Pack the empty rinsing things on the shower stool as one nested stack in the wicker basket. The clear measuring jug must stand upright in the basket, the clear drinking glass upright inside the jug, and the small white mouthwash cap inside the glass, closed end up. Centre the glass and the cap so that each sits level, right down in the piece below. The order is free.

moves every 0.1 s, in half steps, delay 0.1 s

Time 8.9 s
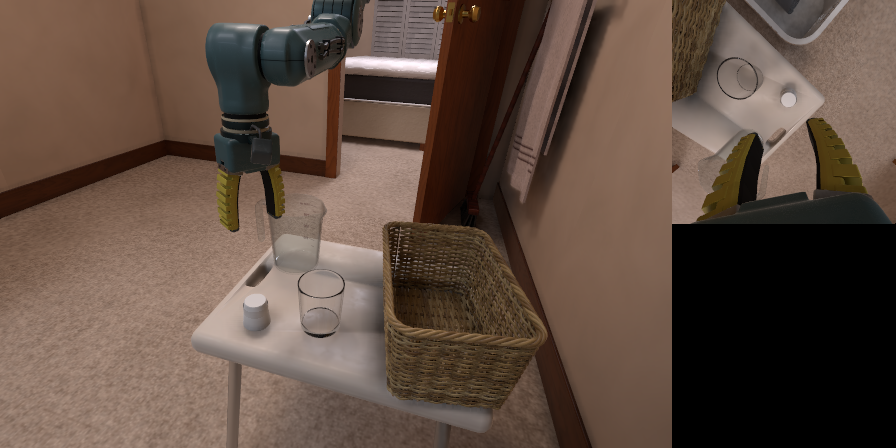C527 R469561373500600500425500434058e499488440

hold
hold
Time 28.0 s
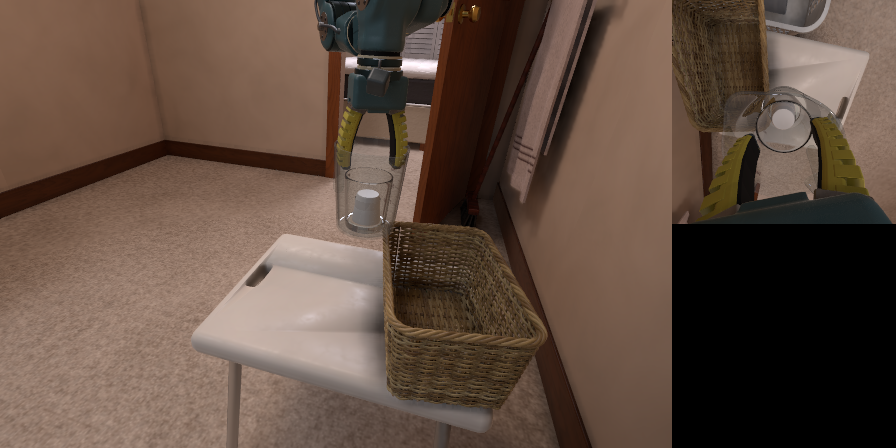C527 R516540385500600500401500487067e502490460

R577494429500532500500
R577494429498532499500
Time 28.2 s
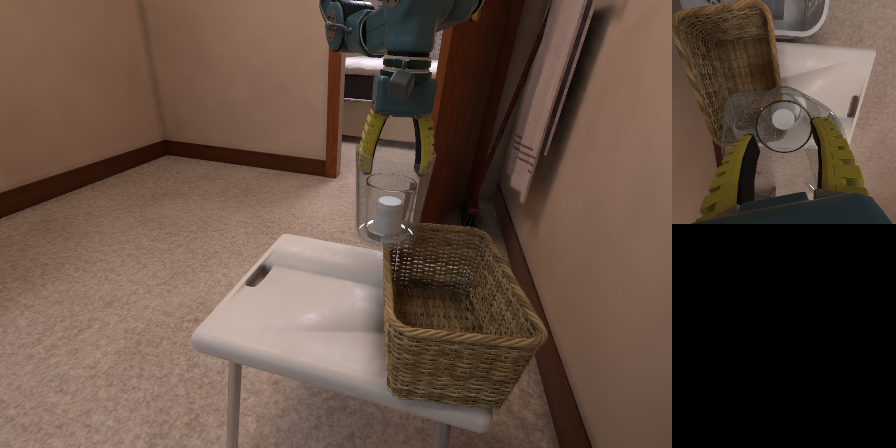C527 R527539376499600501400499502067e508490447

R577494429498530499500
R572496434498528499500
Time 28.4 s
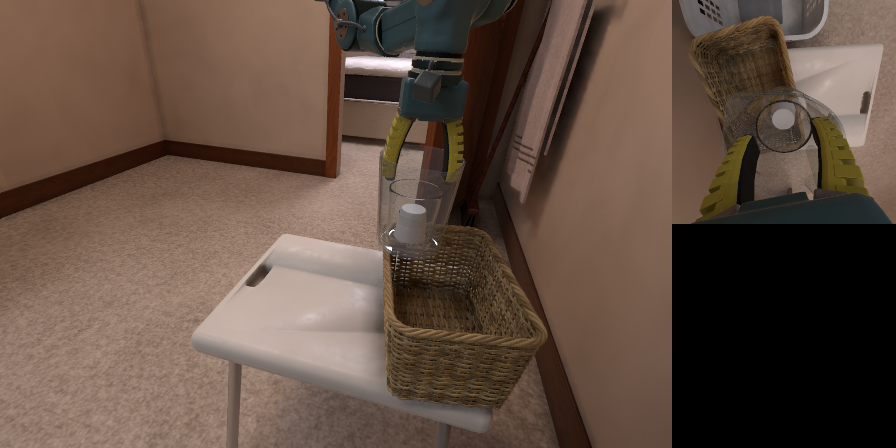C527 R533539370499600501401499511067e511489443

R564496441499526497500
R544496458499520497500
